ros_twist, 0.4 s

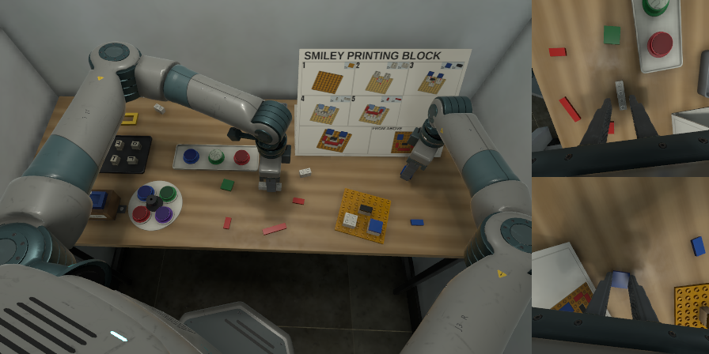R 781 -168 13, 0 1 -100, -100 1 0, 31. L 529 128 50, 0 0 -100, 87 49 0, 34. Base. Camera 175 -113 878, 38 28 -88, 55 -83 -3

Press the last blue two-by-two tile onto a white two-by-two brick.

right_twist: {linear: {x: -0.002, y: 0.002, z: 0.029}, angular: {x: 0.00, y: 0.00, z: 0.02}}
right_gripper: {position: 0.021}
left_twist: {linear: {x: 0.000, y: 0.000, z: 0.000}, angular: {x: 0.00, y: 0.00, z: 0.00}}
left_gripper: {position: 0.034}
cmd_vel: {linear: {x: 0.000, y: 0.000}, angular: {z: 0.000}}
